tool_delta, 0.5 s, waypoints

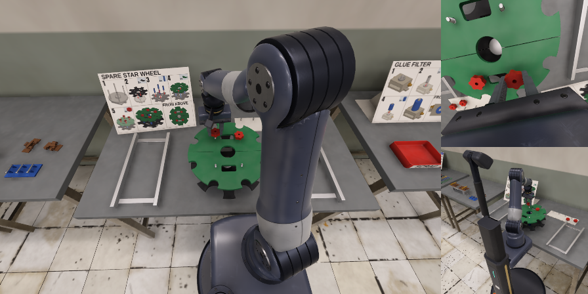R -20 534 453, 0 100 0, -99 0 -13, 34. Base. Head -3 54. Camera 734, 0 81 58, 100 0 0

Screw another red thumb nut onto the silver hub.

R490500520500500500467
